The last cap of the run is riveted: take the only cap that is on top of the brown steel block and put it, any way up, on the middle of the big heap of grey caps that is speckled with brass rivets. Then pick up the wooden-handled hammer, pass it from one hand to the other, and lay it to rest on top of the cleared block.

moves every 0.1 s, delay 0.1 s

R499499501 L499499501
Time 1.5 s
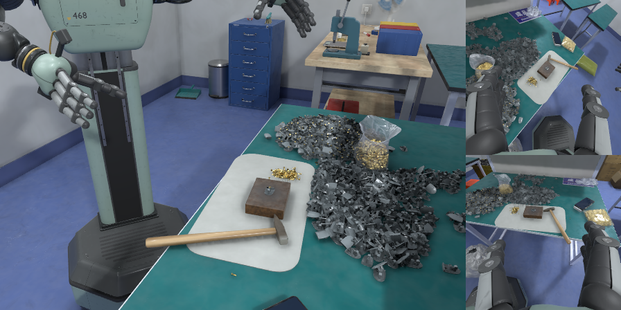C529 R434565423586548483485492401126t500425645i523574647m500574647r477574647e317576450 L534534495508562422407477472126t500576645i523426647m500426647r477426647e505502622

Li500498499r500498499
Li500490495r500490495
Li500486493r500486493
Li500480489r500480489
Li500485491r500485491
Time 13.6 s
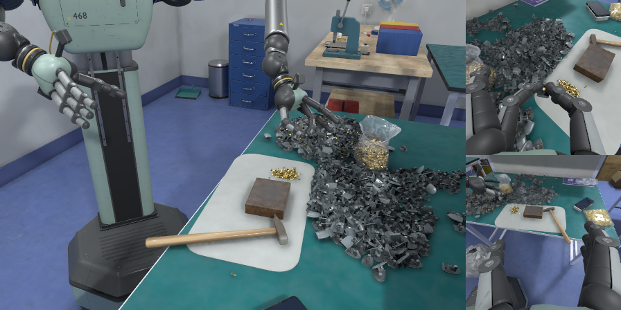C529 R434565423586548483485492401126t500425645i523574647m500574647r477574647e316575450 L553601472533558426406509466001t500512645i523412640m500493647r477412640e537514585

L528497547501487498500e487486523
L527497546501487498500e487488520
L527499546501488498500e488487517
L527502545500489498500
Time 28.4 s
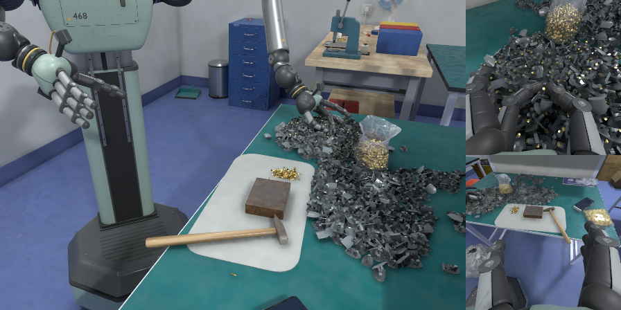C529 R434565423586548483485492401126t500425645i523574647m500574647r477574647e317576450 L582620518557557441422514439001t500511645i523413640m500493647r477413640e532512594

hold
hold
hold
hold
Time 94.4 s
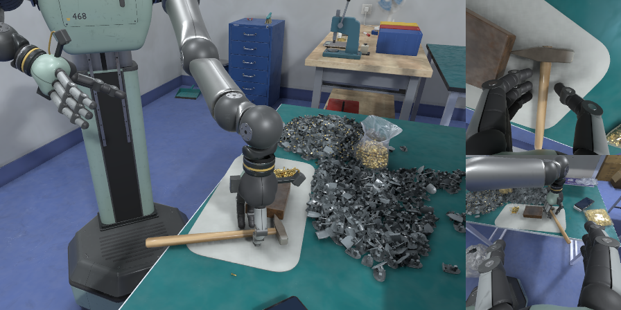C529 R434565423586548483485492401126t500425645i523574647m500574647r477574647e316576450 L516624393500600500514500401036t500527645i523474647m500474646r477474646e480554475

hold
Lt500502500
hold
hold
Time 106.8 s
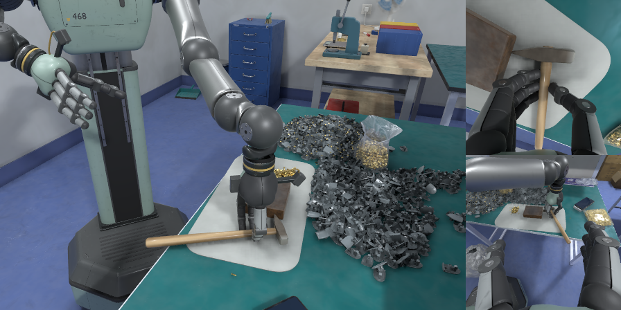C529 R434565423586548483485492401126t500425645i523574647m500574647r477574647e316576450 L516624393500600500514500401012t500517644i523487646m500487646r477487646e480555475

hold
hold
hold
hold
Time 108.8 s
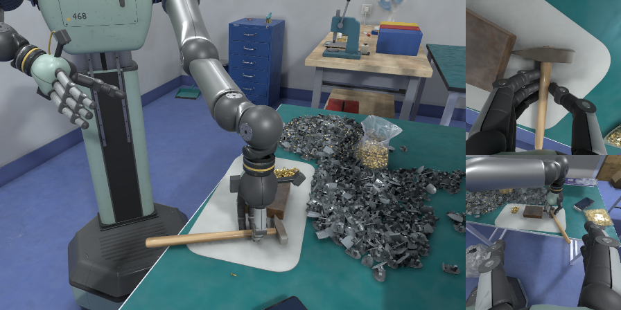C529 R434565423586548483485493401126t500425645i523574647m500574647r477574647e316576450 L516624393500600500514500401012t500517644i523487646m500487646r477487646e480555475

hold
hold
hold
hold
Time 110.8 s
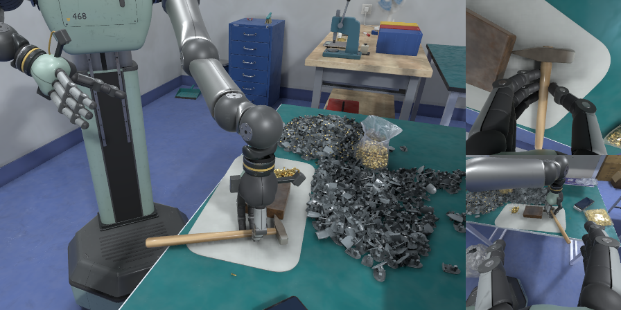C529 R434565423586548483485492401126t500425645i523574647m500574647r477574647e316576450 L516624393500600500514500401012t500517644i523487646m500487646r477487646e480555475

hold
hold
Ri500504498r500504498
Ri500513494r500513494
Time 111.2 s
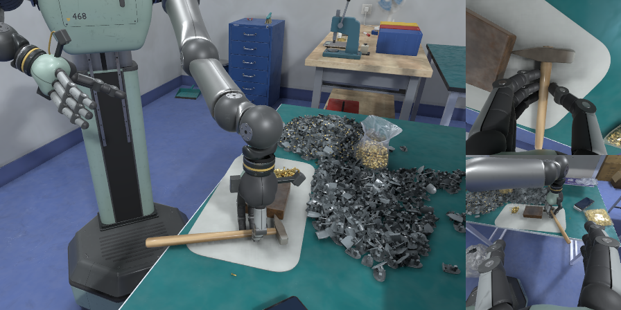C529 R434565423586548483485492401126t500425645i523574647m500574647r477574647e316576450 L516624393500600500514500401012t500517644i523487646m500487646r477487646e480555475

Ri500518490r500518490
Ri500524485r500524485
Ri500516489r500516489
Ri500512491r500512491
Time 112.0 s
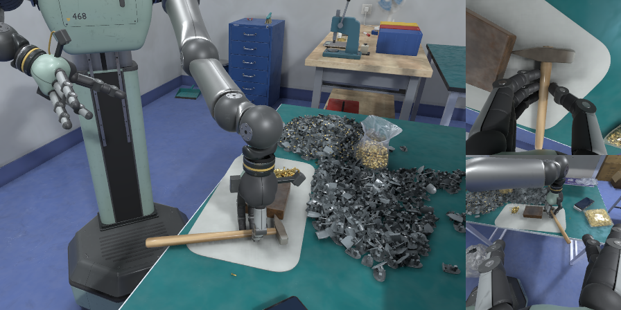C529 R434565423586548483485492401126t500424645i523603629m500574647r477603629e316576450 L517624393500600500514500401012t500517644i523487646m500487646r477487646e480555475

hold
R510504497500499501500t500501500m500499500 L499494502
R521510492501498501500t500504500m500496500 L499488502
R529514488502497501500t500508500m500492500 L501483502
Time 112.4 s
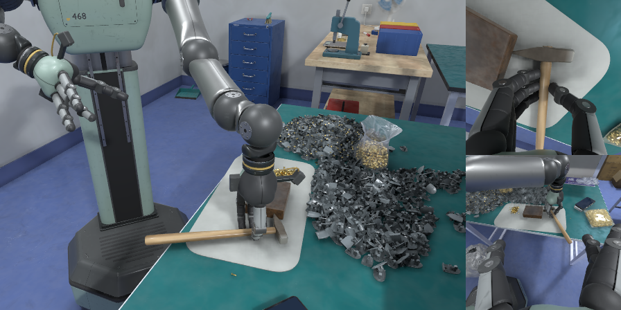C529 R437567422586549484486493401126t500425645i523603629m500573647r477603629e318576450 L516622394500600500514500401012t500517644i523487647m500487646r477487646e480555476

R533517486502497502500t500510500m500490500 L501481502
R536518485502497502500t500511500m500490500 L500478503
R536518484502497502500t500509500m500490500 L500477504500501500500
R537518484502497502500t500507499m500490499 L500477506500502500500
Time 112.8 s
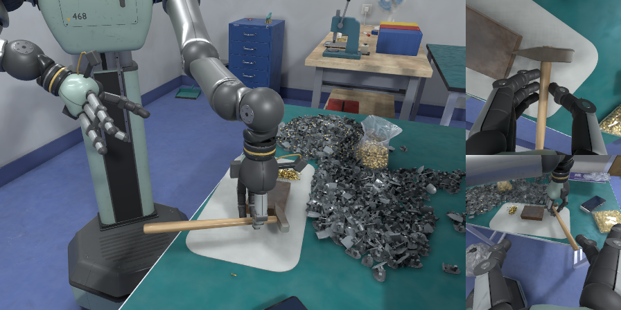C529 R451575415585551490491496400107t500436646i523603629m500561647r477603629e331578446 L516614394500600500514500401012t500517644i523487647m500487646r477487646e480556476

R537519485502497501500t500506499m500489499 L499479509500504500500
R536519485502497501500t500506500m500489500 L499483511500505500500
R536519486501498502500t500507500m500489500 L498487513500506500500
R534518488500499501500t500508500m500489500 L498490512500506500500
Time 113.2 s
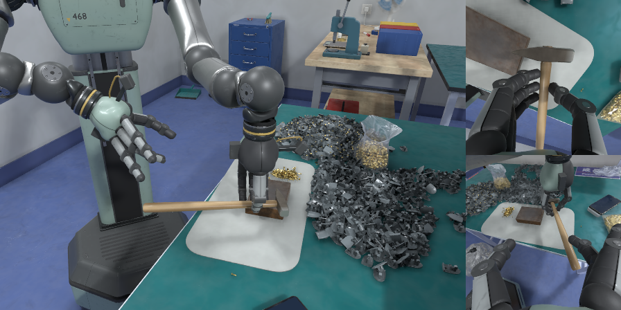C529 R468584408584554497496500400087t500443645i523603629m500548646r477603629e346577442 L516607397500600499508499400012t500517644i523487647m500487646r477487646e482560479

R532518490t500509500m500488500 L498493511501505501500
R527516492500500500500t500509500m500488500 L498493510500504501500
R521513495t500509500m500489500 L498494509500504500500
R516510497t500509500m500495500 L499495507500503500500
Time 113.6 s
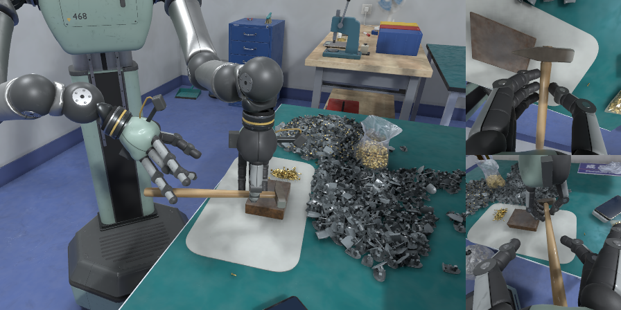C529 R481592403584554498498500400065t500452645i523603629m500535647r477603629e358575441 L515604402500600500500500400012t500517644i523487647m500487646r477487646e483565483

R511506498t500509500m500496500 L499496505500502500500
R505503500t500509500 L499497504
Rt500510500
R499499501t500502499m500496499
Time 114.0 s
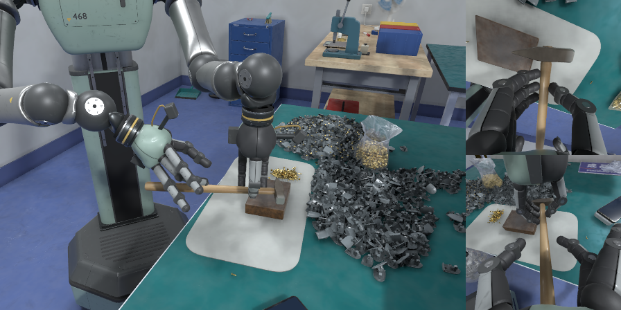C529 R486594402584554498497500400050t500462645i523603629m500530647r477603629e363574441 L515603403500600500497500400012t500517644i523487647m500487646r477487646e483566484

Rt500509498i500498502m500484496r500498502
Rt500502499i500499500m500500501r500499500
Rt500502500m500500501
Rt500502501i500502498m500508502r500502498 L499499500
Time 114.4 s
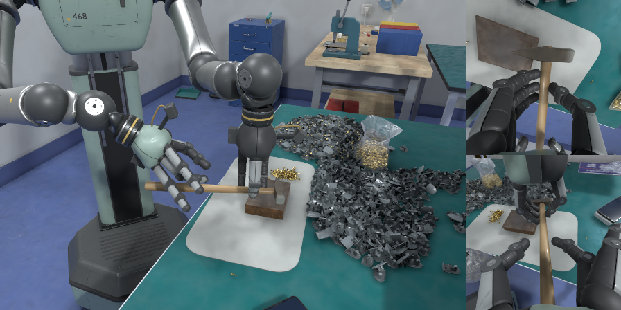C529 R485594402584554498497500400037t500468644i523601631m500523646r477601631e363574441 L515603403500600500497500400012t500517644i523487647m500487646r477487646e484566484

R499498502
Ri500504496r500504496
Rt500501500i500504496r500504496
hold
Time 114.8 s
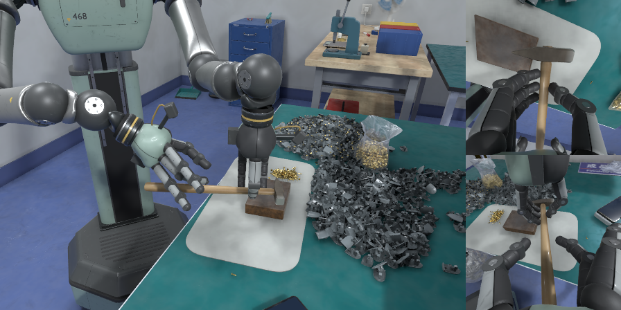C529 R485594402584554497497500400041t500469645i523600632m500528647r477600632e363574441 L515603403500600500497500400012t500517644i523487647m500487646r477487646e483566484

hold
hold
hold
hold
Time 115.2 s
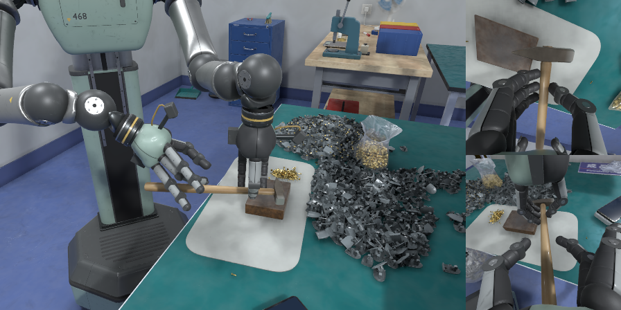C529 R485594402584554498497500400041t500470645i523600632m500529647r477600632e363574441 L515603403500600500497500400012t500517644i523487647m500487646r477487646e483566484

hold
hold
hold
Lr500512495
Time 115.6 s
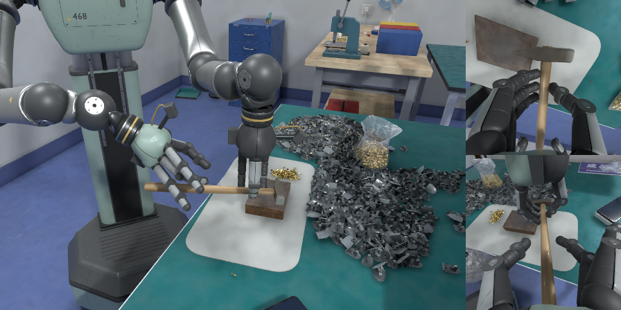C529 R485594402584554497497500400041t500470645i523600632m500529647r477600632e363574441 L515603403500600500497500400012t500517644i523487647m500487646r477487646e483566484

hold
hold
hold
hold
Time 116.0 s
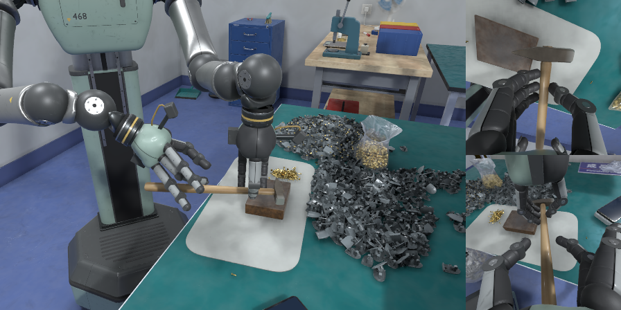C529 R485594402584554497497500400041t500470645i523600632m500529647r477600632e363574441 L515603403500600500497500400012t500517644i523487647m500487646r477487646e483566484

hold
hold
hold
hold
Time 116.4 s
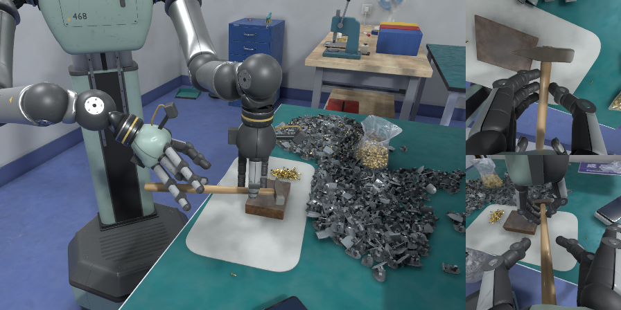C529 R485594402584554497497500400041t500470645i523600632m500529647r477600632e363574441 L515603403500600500497500400012t500517644i523487647m500487646r477487646e483566484

hold
hold
hold
hold
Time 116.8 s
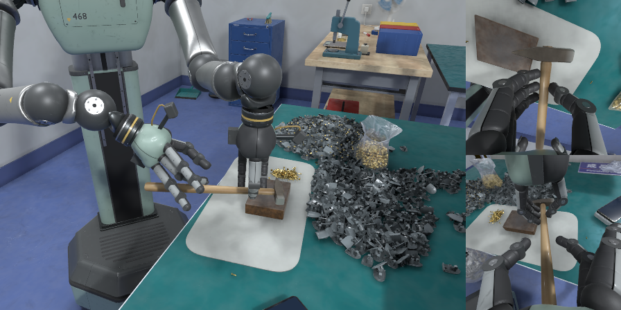C529 R485594402584554497497500400041t500470645i523600632m500529647r477600632e363574441 L515603403500600500497500400012t500517644i523487647m500487646r477487646e483566484

hold
hold
hold
hold
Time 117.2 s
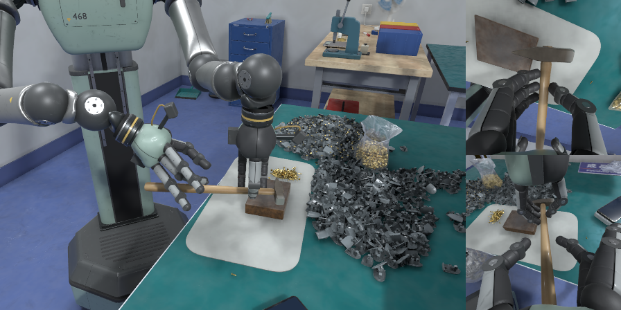C529 R485594402584554497497500400041t500470645i523600632m500529647r477600632e363574441 L515603403500600500497500400012t500517644i523487647m500487646r477487646e483566484

hold
hold
hold
hold
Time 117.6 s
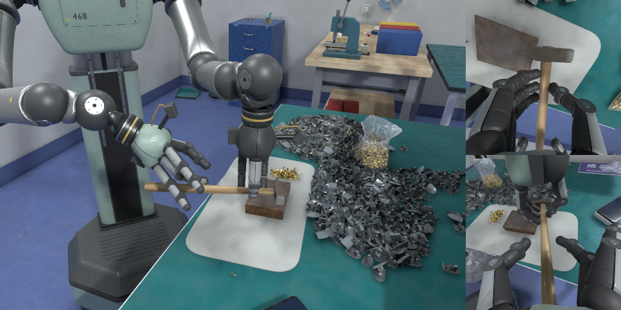C529 R485594402584554497497500400041t500470645i523600632m500529647r477600632e363574441 L515603403500600500497500400012t500517644i523487647m500487646r477487646e483566484

hold
hold
hold
hold
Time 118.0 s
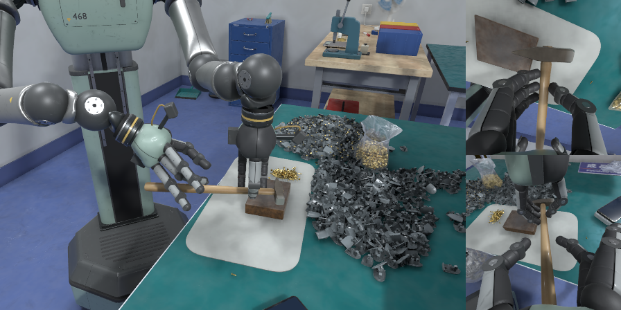C529 R485594402584554497497500400041t500470645i523600632m500529647r477600632e363574441 L515603403500600500497500400012t500517644i523487647m500487646r477487646e483566484

hold
hold
hold
hold
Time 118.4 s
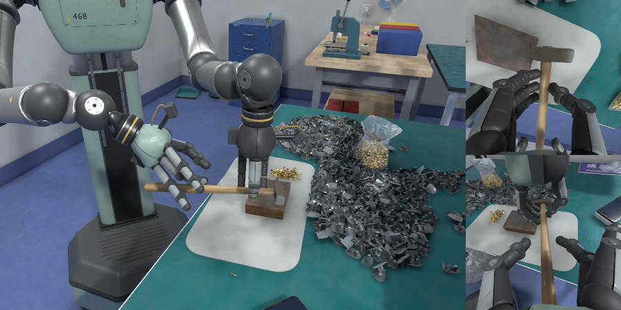C529 R485594402584554497497500400041t500470645i523600632m500529647r477600632e363574441 L515603403500600500497500400012t500517644i523487647m500487646r477487646e483566484

hold
hold
hold
hold
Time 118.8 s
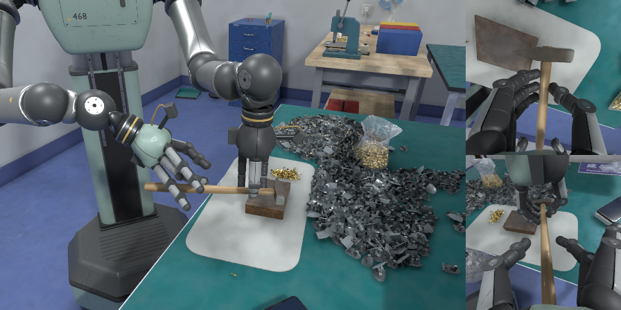C529 R485594402584554498497500400041t500470645i523600632m500529647r477600632e363574441 L515603403500600500497500400012t500517644i523487647m500487646r477487646e483566484

hold
hold
hold
hold
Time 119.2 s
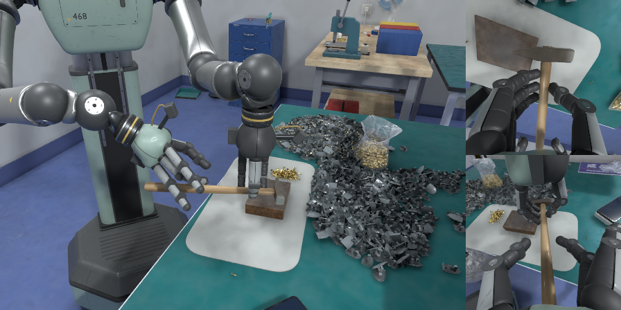C529 R485594402584554497497500400041t500470645i523600632m500529647r477600632e363574441 L515603403500600500497500400012t500517644i523487647m500487646r477487646e483566484

R499500501i500503497m500499500r500503497
R500507500t500504500m500496500
R502516500500499499500t500503499i500502498m500496499r500502498 Li500513494r500511495
R503519500t500511498i500501499m500485496r500501499
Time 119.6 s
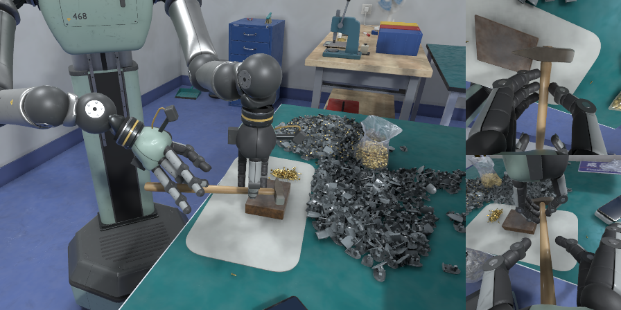C529 R486597402584554498497500400038t500471645i523600632m500527647r477600632e363575441 L515603403500600500497500400012t500517644i523487647m500487646r477487646e483566484

R503518500500499499500t500502500i500503497m500498500r500503497
R503513501t500504499i500503497m500495499r500503497
R501509501t500499501i500503498m500505502r500503498
R500504501m500503501
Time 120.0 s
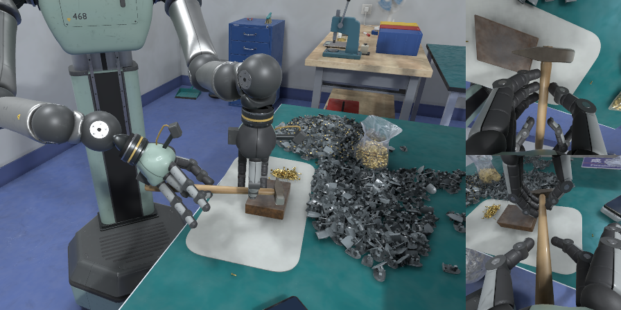C529 R487604402585553499499500400027t500476644i523598633m500520645r477598633e364576443 L515603403500600500497500400012t500517644i523487646m500487646r477487646e483566484

Ri500504496r500504496
hold
R499499500
hold
